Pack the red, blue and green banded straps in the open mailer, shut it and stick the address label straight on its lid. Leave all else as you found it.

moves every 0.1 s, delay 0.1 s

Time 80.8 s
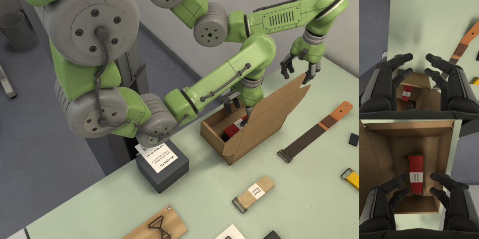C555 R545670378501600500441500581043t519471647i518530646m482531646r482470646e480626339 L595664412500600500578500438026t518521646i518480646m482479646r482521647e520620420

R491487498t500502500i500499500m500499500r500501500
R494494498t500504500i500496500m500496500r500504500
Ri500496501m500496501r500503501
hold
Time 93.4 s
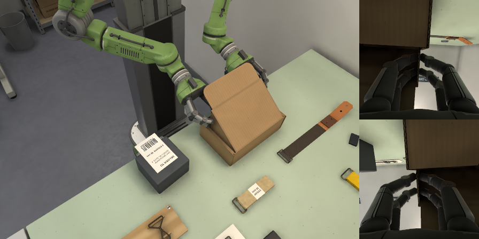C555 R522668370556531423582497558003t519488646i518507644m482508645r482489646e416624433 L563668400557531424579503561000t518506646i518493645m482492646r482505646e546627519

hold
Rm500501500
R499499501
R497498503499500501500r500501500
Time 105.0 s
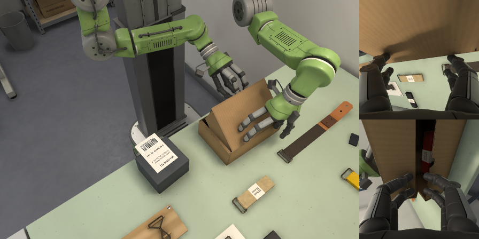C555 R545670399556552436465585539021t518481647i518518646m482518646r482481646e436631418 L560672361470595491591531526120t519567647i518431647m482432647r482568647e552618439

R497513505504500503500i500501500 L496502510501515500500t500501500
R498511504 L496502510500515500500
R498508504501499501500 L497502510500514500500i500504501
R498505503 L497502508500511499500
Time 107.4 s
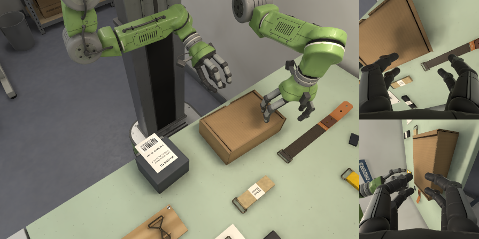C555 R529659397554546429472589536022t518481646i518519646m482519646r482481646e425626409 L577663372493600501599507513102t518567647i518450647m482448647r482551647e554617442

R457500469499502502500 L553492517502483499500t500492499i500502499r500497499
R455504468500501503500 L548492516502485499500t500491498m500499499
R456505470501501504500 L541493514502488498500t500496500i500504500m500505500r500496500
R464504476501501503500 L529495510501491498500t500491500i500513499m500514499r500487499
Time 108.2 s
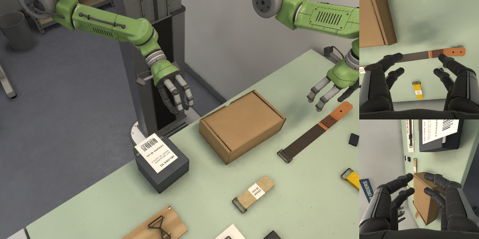C555 R497660374548550428467586538022t518481647i518518646m482518646r482481646e401606453 L609658382495600503589503545078t518548647i518454647m482454647r482546647e568611441

R494498495
R498498498499500499500
hold
R499500500500500500500
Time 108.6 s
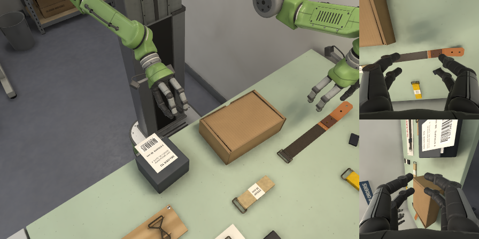C555 R495660373547550427467587538022t518481647i518518646m482518646r482481646e408605463 L609658382495600503589503545080t518548647i518452647m482452647r482548647e568611441

L499499500
hold
hold
hold
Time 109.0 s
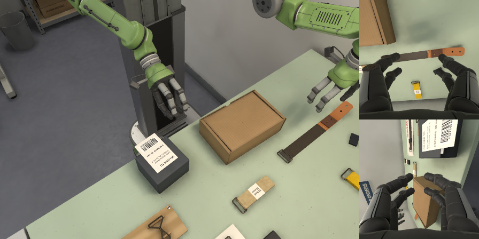C555 R495660372547550427467587538022t518481647i518518646m482518646r482481646e407605463 L609658382495600503589503545080t518548647i518452647m482452647r482548647e568611441

R500500502
hold
hold
hold
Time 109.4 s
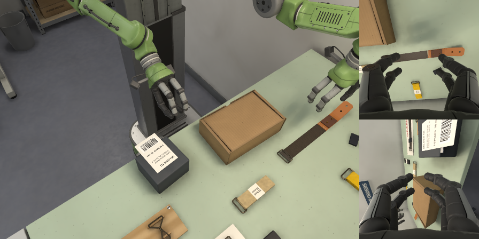C555 R495660373547550427467586538022t518481647i518518646m482518646r482481646e406605462 L609658382495600503589503545080t518548647i518452647m482452647r482548647e568611441

hold
hold
B498497500
B492487500
B483474500
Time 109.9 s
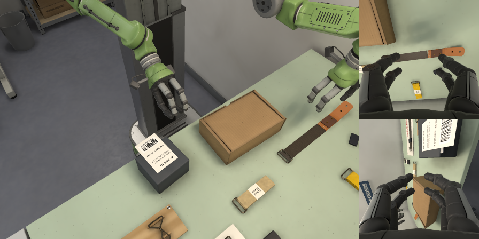C555 R495660373547550427467586538022t518481647i518518646m482518646r482481646e404605462 L609659382495600503589504545080t518548647i518452647m482452647r482548647e565611441

B475461499
B470454499
B468452499
B471456499
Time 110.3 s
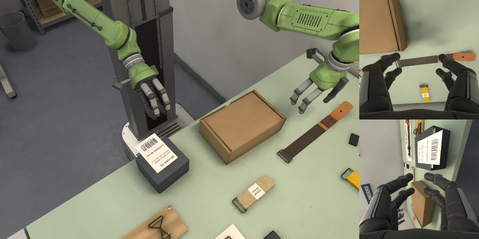C555 R479660372547550427467586538022t518481647i518518646m482518646r482481646e389605462 L593659381494600503590504544080t518548647i518452647m482452647r482548647e550611440

R503499500 B476464499
B485477500
hold
hold
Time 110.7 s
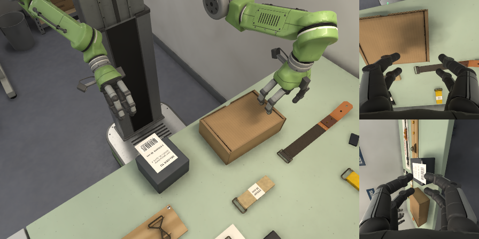C555 R457660370548549427468587538022t518481647i518519646m482518646r482481646e370606460 L571657379496600503590502544080t518548647i518452647m482452647r482548647e532611438

hold
hold
hold
hold
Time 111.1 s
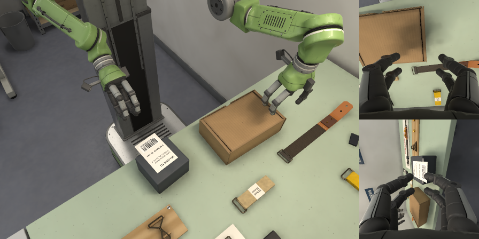C555 R461660370547550427467586538022t518481647i518518646m482518646r482481646e371606460 L575659379494600503590504544080t518548647i518452647m482452647r482548647e532611438

hold
hold
hold
hold
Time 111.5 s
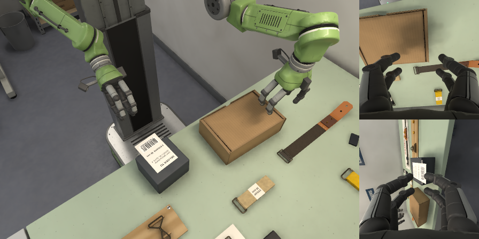C555 R458660370547550427467587538022t518481647i518518646m482518646r482481646e371605460 L572658379495600503590503544080t518548647i518452647m482452647r482548647e532611438

R502500501t500501500 Lt500499500i500501500r500499500
R502503498t500502499i500498499m500498499r500502499 Lt500494500i500505500m500505500r500495500
R503509495499500499500t500506498i500493498m500492498r500508498
R507519490497500498500t500501500i500499500m500499500r500501500 Li500505500m500505500r500495500
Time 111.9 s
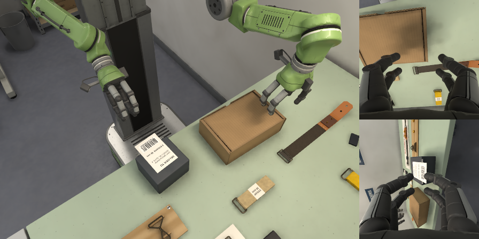C555 R460660370547550427467586538021t518482647i518518646m482518646r482482646e371606460 L573658379495600503590503544077t518546647i518453647m482453647r482547647e532611438

R512528487497500497500t500503499i500496499m500496499r500504499 Lt500496500i500505500m500505500r500495500
R515529484497500497500t500499501i500501501m500502501r500498501 Lt500496500i500505500m500505500r500495500
R515525483497501498500t500501500i500498500m500497500r500503500 Lt500495500i500505500m500505500r500495500
R514516485497500498500t500504499i500493498m500493498r500507498 Lt500495500i500505500m500505500r500495500
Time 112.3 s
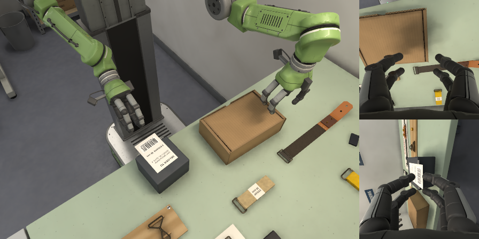C555 R465672363549544425471589534014t518485646i518515646m482515646r482485646e382616458 L573658379495600503590503544064t518539647i518460647m482460647r482540647e532611438

R511509489498500498500t500500501i500501501m500501501r500499501 Lt500495500i500505500m500505500r500495500
R505504494 Lt500495500i500505500m500505500r500495500
Rt500497501 Lt500495500i500505500m500505500r500495500
Re501496498 Lt500495500i500505500m500505500r500495500
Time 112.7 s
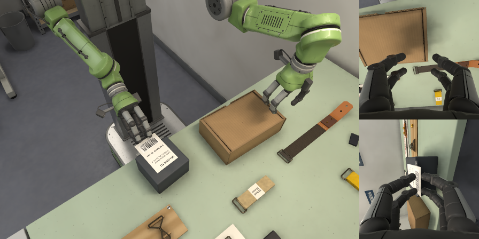C555 R469675359549541424473591532012t518485646i518514646m482513646r482487646e386619456 L573658379495600503590503544054t518534647i518465647m482465647r482535647e532611438

Lt500495500i500505500m500505500r500495500
Rm500501500e502493497 Lt500495500i500505500m500505500r500495500
Rt500503500i500497500m500497500r500503500 Lt500495500i500505500m500505500r500495500
R503500498t500505500i500495500m500495500r500505500 Lt500495500i500505500m500505500r500495500
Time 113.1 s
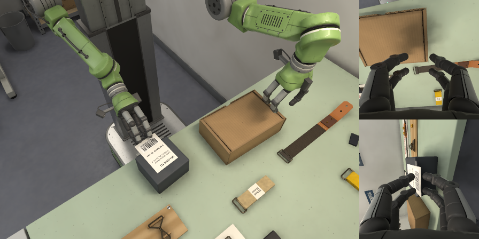C555 R469675359549542424473591532015t518484647i518515647m482515647r482485647e387617455 L573658379495600503590503544041t518527647i518471647m482471647r482529647e532611438

R505501495499500499500i500495500r500505500 Lt500495500i500505500m500505500r500495500
R504501496t500505500i500495500m500494500r500506500 Lt500495500i500505500m500505500r500495500
R502500498t500505500i500495500m500494500r500506500 Lt500495500i500505500m500505500r500495500
Rt500505500i500495500m500494500r500506500 Lt500495500i500505500m500505500r500495500
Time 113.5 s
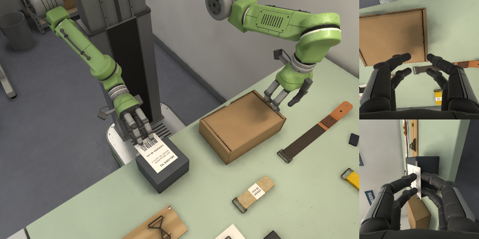C555 R470676357549541423473591531005t518489647i518511647m482511647r482490647e388619454 L573658379495600503590503544030t518522647i518476647m482476647r482524647e532611438

Rt500505500i500495500m500495500 Lt500495500i500505500m500505500r500495500
Rt500502499i500496498m500496498r500505498 Lt500495500i500505500m500505500r500495500
Rt500505497i500491495m500491495r500510495 Lt500495500i500505500m500505500r500495500
R499498501t500508495i500486492m500486492r500515492 Lt500495500i500505500m500505500r500495500
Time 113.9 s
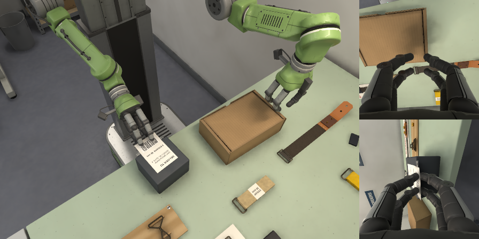C555 R471676357550541423473591531000t518493647i518508648m482507648r482492648e388619454 L573658379495600503590503544018t518516647i518482647m482481647r482518647e532611438

R498496502i500488494r500514493 Lt500495500i500505500m500505500r500495500
R497492504m500488494 Lt500495500i500505500m500505500r500495500
R495487506t500507497 Lt500495500i500505500m500506500r500495500
R492480509499500500500 Lt500495500i500506500m500506500r500495500
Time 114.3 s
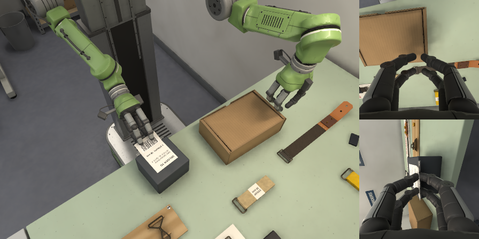C555 R471674357550541423473591531000t518494646i518506646m482505646r482494647e388618454 L573658379495600503590503544007t518509647i518487647m482487647r482513647e532611438

R492475510498500499500m500489495 Lt500496500i500506500m500506500r500495500
R495474512 Li500506500m500506500r500494500
R500475512498500499500 Lt500497499i500504498m500504498r500496498
R511479512498501498500 Lt500495498i500507497m500506497r500494497
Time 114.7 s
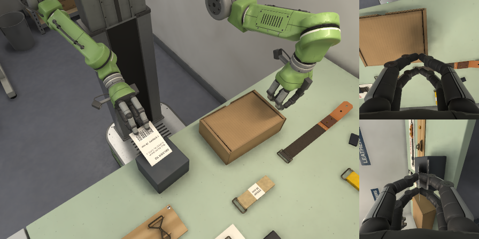C555 R468665361550539423474592530000t518494646i518506646m482505646r482494647e382613456 L573658379495600503590503544000t518506647i518492648m482493647r482508647e532611438

R522485511
R534492512499502499500 Lm500506498
R543496513499503499500
R547498515499503500500
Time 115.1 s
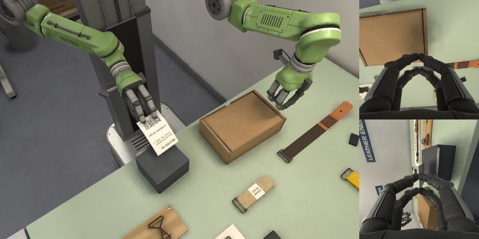C555 R479658366549537421476593528000t518494646i518506646m482505646r482494647e377618431 L573658379495600503590503544000t518505647i518493647m482494646r482507646e532611438

R548498515 Lt500496498m500505498r500495498
R548498515500502500500
R547499515500503500500
R547499515500503500500 Lt500497498i500506497
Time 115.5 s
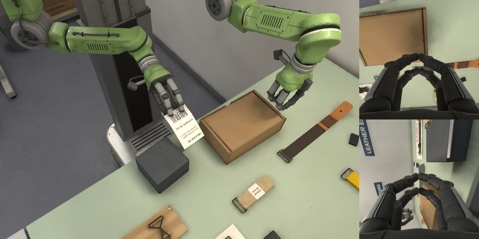C555 R496658371547536419478593528000t518494646i518506646m482505646r482494647e390625423 L573658379495600503590503544000t518505647i518493647m482494647r482507646e532611438

R547499514500502500500
R546498513500502499500
R546498513 Li500505498m500504498
R546498514500502500500 Lr500496498
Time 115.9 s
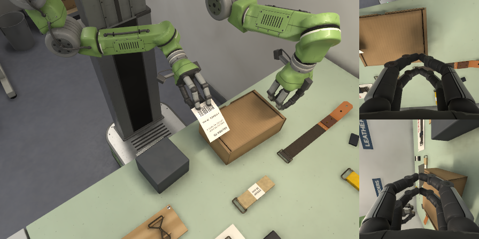C555 R516657377544535417479594529000t518494646i518506646m482505646r482494647e412630421 L573658379495600503590503544000t518505646i518493647m482494647r482507646e532611439

R546499514500502500500
R542498513
R535499511500501500500 Lt500497498
R524499507 Li500504498
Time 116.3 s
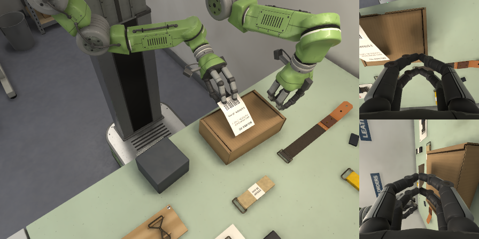C555 R536657382542534416480594528000t518494646i518506646m482505646r482494647e433630424 L573658379495600503590503544000t518505646i518493647m482494646r482507646e532611439

R515499505
R506499503
Lt500497499
hold
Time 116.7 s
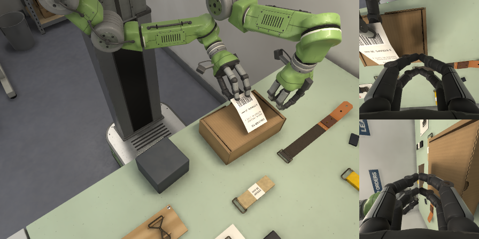C555 R544657384541534415481594528000t518494646i518506646m482505646r482494647e442629426 L573658379495600503590503544000t518505646i518493646m482494646r482507646e532611439

hold
hold
Rt500507496i500490495m500490495r500514492 Lr500496498
R498500499 L498498500t500498499m500503498
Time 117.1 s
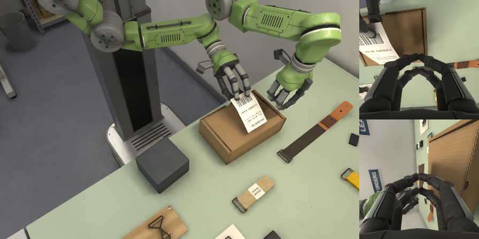C555 R543657384541534416480594529000t518494646i518506646m482505646r482494646e442629426 L573658379495600503590503544000t518505646i518493646m482494646r482507646e532611439

R497501499 L498496500
L498496500
L498497500
R499499500
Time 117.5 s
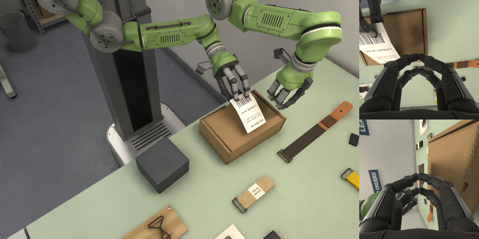C555 R543657384541534416480594529000t518494645i518506645m482506646r482494646e441629425 L573657379495600503590503544000t518506646i518493646m482494646r482507646e532611438

hold
R499500500 L497500500500501500500
R499502500 L493501498501503500500
R499504500 L486503494502505500500
R499507500 L476506489503509501500
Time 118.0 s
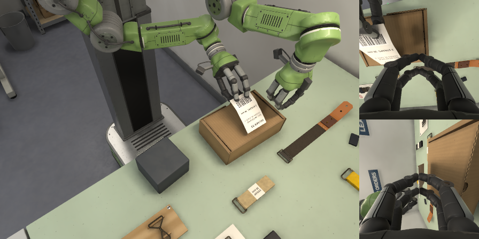C555 R543658384541534416480594529000t518494645i518506645m482506646r482494646e441629425 L572658379495600504590503543000t518506646i518493646m482494646r482507646e531611438

R499511501i500491497r500513494 L469510487503512502500
R499513501 L466513486504512502500
R499513502 L467516489504510502500
R498513502 L473517493504507501500
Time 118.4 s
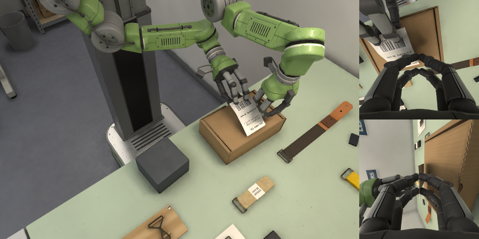C555 R543663384541534415481594529000t518494645i518506646m482506646r482494646e442629426 L559663373494599510596503527000t518506646i518493646m482494646r482507646e526611433

R498510502t500505498i500494497m500493497r500509496 L481517498503504501500
R498506502t500501499i500499499m500498499r500502499 L489514500
R499502502t500499500i500501500m500501500r500499500 L494512502i500503498
Rt500499500i500502500m500502500r500498500 L497510502r500497499
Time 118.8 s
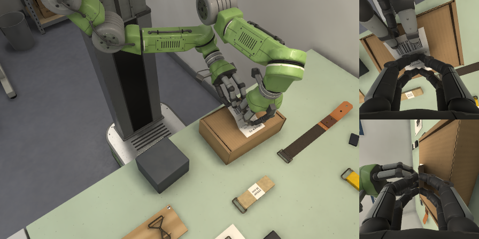C555 R543667384541534415480594529000t518493646i518506646m482506646r482494646e442629426 L553669372493599514597504522000t518506646i518493646m482494646r482507646e524612433

Rt500498500i500502500m500502500r500498500 L498508502
Rt500498500i500503500m500502500r500498500 L499505501i500503499
Rt500493500i500508500m500507500r500493500 L499503501
Rt500489500i500512500m500511500r500490500
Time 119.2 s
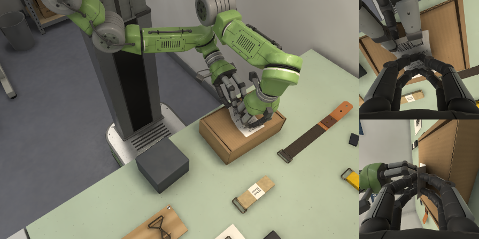C555 R543667384541534416480594529003t518490646i518509646m482510647r482491646e443629426 L552673372493599514597504522000t518506646i518493646m482494646r482507646e523613433

Rt500492500i500509500m500511499
Rm500510499
R499500500m500506500
hold
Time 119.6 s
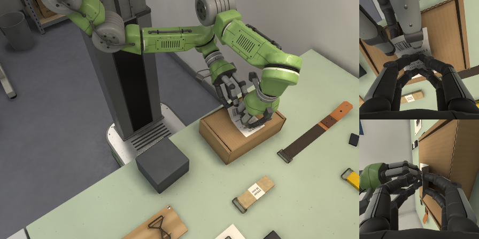C555 R543667384541534416481594529022t518481646i518519646m482521646r482482646e443629426 L552673372493599514597504523000t518506646i518492646m482494646r482506646e523613433

Rr500499500
R498500502m500501501
R497500503m500500501
R495500505500500499500m500500501 Lr500498499
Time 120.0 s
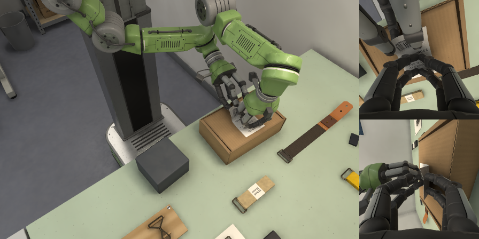C555 R543667385541534416481594529022t518481646i518519646m482522646r482481646e442629426 L552673372493599514597504523000t518506646i518492646m482494646r482506646e523613433

R494500508500499499500m500500501 L499501501i500504499
R491500511500498499500m500499500
R488500515501496499500 Lm500503499
R485502520501494499500m500498499
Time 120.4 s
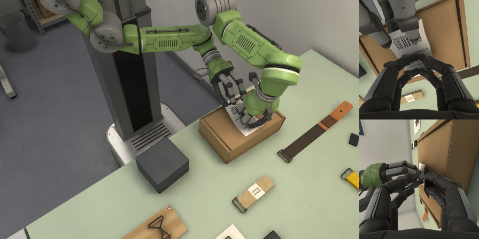C555 R541667387542534416481594529022t518481646i518519646m482522648r482481646e440630426 L552673372493599514597504522000t518506646i518493646m482494646r482506645e523613433

R483504522502493499500m500498499 Li500504498m500502499
R483510523502495499500m500498499
R484516522503496500500
R488521518503498501500
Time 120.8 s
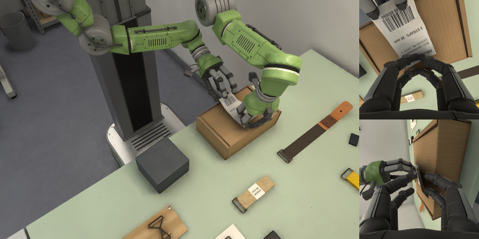C555 R535669396549536421480593530022t518481646i518519646m482519646r482481646e431631425 L552673372493599514597504522000t518506646i518493646m482494646r482507645e523614433

R492525512503499502500
R497526504
R501524497502500501500m500501500 L499501502
R503517493 L498501503
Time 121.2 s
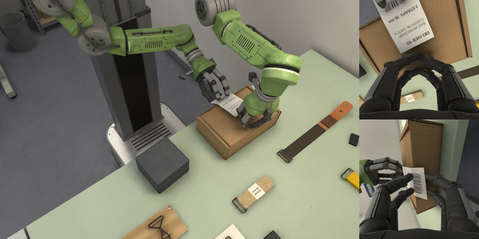C555 R532679401550539423478592533022t518481646i518519646m482518646r482481646e430632425 L552673372493599514597504523000t518506646i518493646m482494646r482507645e523613433

R503514491t500499500m500501500r500502499 L497501504
R503510491t500503499i500495499m500494499r500512497 L496501506
R502507493t500506499i500492498m500491498r500519496 L494501508
R500505495 L493501511
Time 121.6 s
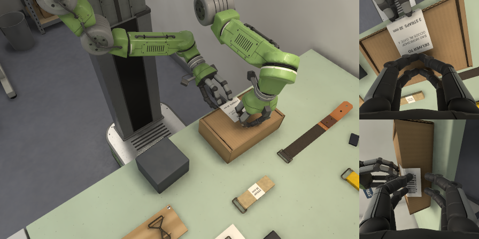C555 R534683399551539423479592533020t518481646i518518646m482516646r482466648e433632426 L551673374493599514597504522000t518506646i518493646m482494646r482507645e522615436

R499505497t500503499 L492501512
L491501513
L492500513
Rt500495502i500507502m500509502r500517498 L492500512i500503499m500503499
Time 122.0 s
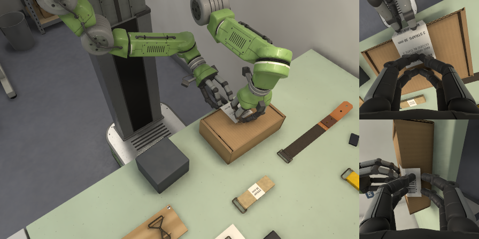C555 R534683398551539423480592533010t518486645i518512644m482510644r482466648e433632426 L548673379493599514597504523000t518506646i518493646m482494646r482507645e520618440

Rr500520498 L492500512
Rr500522497 L492501512
Rr500526496 L492501512
Rr500528494 L491501512
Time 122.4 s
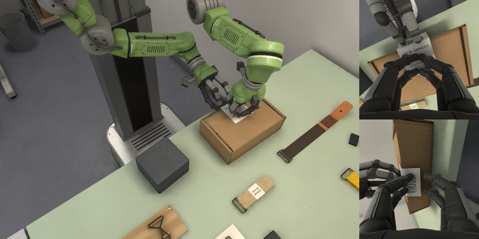C555 R534683398551539423480592533020t518481647i518518646m482518646r482466649e433632426 L545673384493599514597504522000t518506646i518493646m482494646r482507645e517620445

Rr500531493 L491501512
Rr500533492 L493501511
Rr500535490 L495501508
Rr500536489 L497501506t501497498i500505498m500504498r500496498
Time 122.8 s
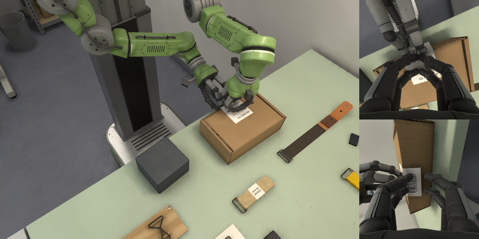C555 R534683398551538423480592533021t518481647i518519646m482519646r482468649e433632426 L541673389493599513597504522000t518506646i518493646m482494646r482507645e515622450

R498507498r500538487 L497501505t501493496i500509495m500509496r500491496
R495506500r500539486 L499495503t502491495i500512494m500512494r500489494
R492505503502501504500t500498500i500503500m500503500r500538485 L502487501m500511495r500489495
R485502504t500492500i500509500m500508500r500533486 L512477499t501497498i500504497m500505497r500495497e506482493
